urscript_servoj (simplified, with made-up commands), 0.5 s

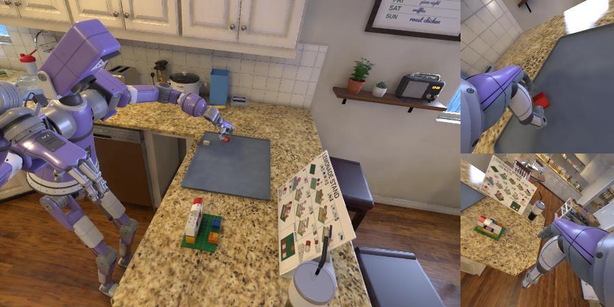R joints 104 71 -29 115 -93 113 -144, 382 -334 388, 0 0 -100, 100 0 0, 96, tips 15 -12 123, 21 106 124, 4 106 125, -13 107 122. L joints 78 70 -70 81 40 -67 81, 522 546 29, 4 5 -100, -53 -85 -6, 25, tips 16 -19 106, 16 -74 108, 6 -44 74, -10 -41 66. Torso joints 484. Base. Camera 782 -641 782, -15 80 -58, 97 24 8
right: servoj([1.8116, 1.2449, -0.5115, 2.0107, -1.6284, 1.9732, -2.5065])
right: rq_move(0)
right: set_thumb([0.015, -0.012, 0.123])
right: set_index([0.021, 0.106, 0.124])
right: set_middle([0.004, 0.106, 0.125])
right: set_ring([-0.013, 0.107, 0.122])
left: servoj([1.3553, 1.2148, -1.2249, 1.4054, 0.7015, -1.1689, 1.4067])
left: rq_move(189)
left: set_thumb([0.016, -0.019, 0.106])
left: set_index([0.016, -0.074, 0.108])
left: set_middle([0.006, -0.044, 0.074])
left: set_ring([-0.010, -0.041, 0.066])
set_torso([0.484])
set_base([0.000, 0.000, 0.0000])

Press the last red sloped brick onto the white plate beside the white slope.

right: servoj([1.8154, 1.2386, -0.5142, 2.0092, -1.6317, 1.9769, -2.5043])
left: servoj([1.3011, 1.1733, -1.2335, 1.3354, 0.6653, -1.0951, 1.4368])
left: rq_move(190)
set_base([0.000, 0.000, 0.0003])
